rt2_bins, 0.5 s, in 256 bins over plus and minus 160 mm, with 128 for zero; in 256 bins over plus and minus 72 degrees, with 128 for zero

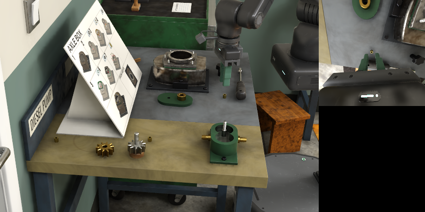R 443 283 914, 0 0 -100, 11 -99 0, 21. Base. Camera 775 1700 1608, -8 -87 -48, -100 8 2

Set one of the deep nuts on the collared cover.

0 128 129 123 128 128 128 207 128 128 128
